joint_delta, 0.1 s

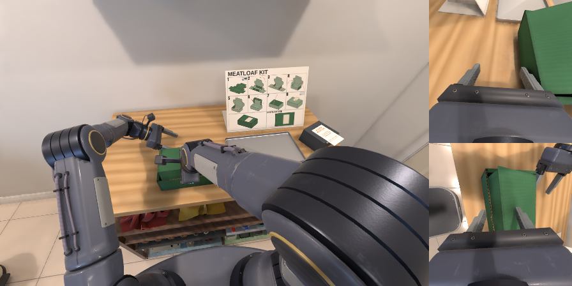R joints -84 35 -54 116 27 25 -80, 406 52 110, 41 28 -87, 90 0 43, 66. L joints 0 58 -15 62 49 75 -118, 613 96 42, 0 -82 -58, -100 1 -1, 90. Torso joints 470. Base. Head -8 47. Camera 52 -10 624, 67 -10 -73, -14 -99 0

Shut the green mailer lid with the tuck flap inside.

R517523491451512608505509 L500499500500500500501500 B500500500
